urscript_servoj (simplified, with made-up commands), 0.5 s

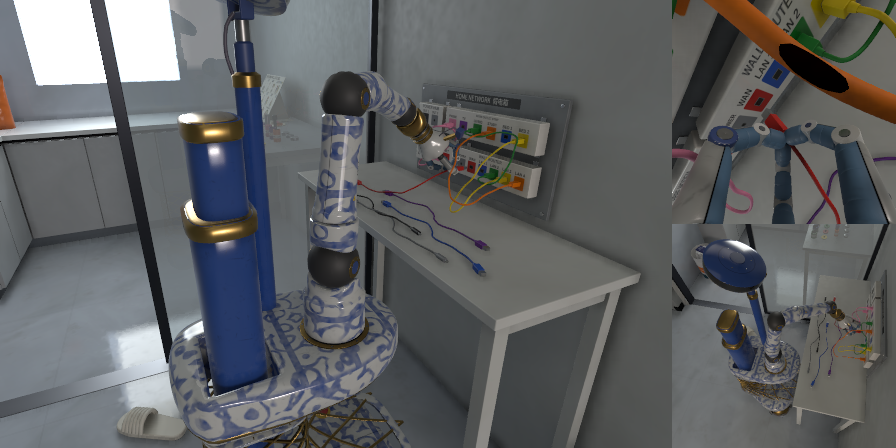R joints -35 3 2 105 -44 43 -123, 537 211 116, 72 -5 -69, -69 -11 -71, 1, tips 0 -6 130, 9 4 133, -9 4 133. Torso joints 261. Base. Camera -255 -726 443, 37 84 -39, 91 -41 -1
servoj([-0.6154, 0.0448, 0.0297, 1.8404, -0.7659, 0.7446, -2.1438])
rq_move(253)
set_thumb([0.000, -0.006, 0.130])
set_index([0.009, 0.004, 0.133])
set_middle([-0.009, 0.004, 0.133])
set_torso([0.261])
set_base([0.000, 0.000, 0.0000])

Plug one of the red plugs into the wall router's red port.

servoj([-0.6020, 0.0792, 0.0220, 1.8067, -0.7566, 0.7366, -2.1688])
rq_move(255)
set_thumb([0.000, -0.002, 0.127])
set_index([-0.002, -0.001, 0.124])
set_middle([0.003, -0.002, 0.124])
